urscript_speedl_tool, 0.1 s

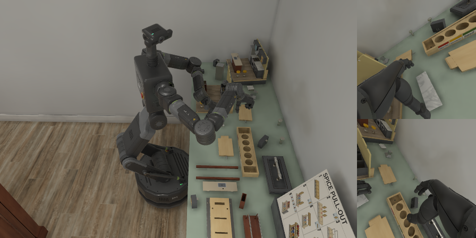R 344 1054 1166, 0 100 0, 88 0 47, 63, tips 15 8 125, 24 85 125, 6 86 125, -10 40 66, -21 39 59. L 210 1251 1301, 2 100 -5, -99 1 -13, 96, tips 15 25 115, 21 -118 115, 4 -120 115, -12 -123 111, -29 -118 91. Base. Camera 2124, -2 69 72, 100 3 0

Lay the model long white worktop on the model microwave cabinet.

speedl(in_tool([0.000, 0.000, 0.000, 0.00, 0.00, 0.00]), a=5) # right
rq_move(88) # right
set_thumb([0.000, 0.000, 0.000]) # right
set_index([0.000, 0.000, 0.000]) # right
set_middle([0.000, 0.000, 0.000]) # right
set_ring([0.000, 0.000, 0.000]) # right
set_little([0.000, 0.000, 0.000]) # right
speedl(in_tool([0.002, 0.014, 0.079, 0.00, 0.00, 0.00]), a=5) # left
rq_move(0) # left
set_thumb([0.000, 0.000, 0.000]) # left
set_index([0.000, 0.000, 0.000]) # left
set_middle([0.000, 0.000, 0.000]) # left
set_ring([0.000, 0.000, 0.000]) # left
set_little([0.000, 0.000, 0.000]) # left
set_base([0.000, 0.000, 0.00])
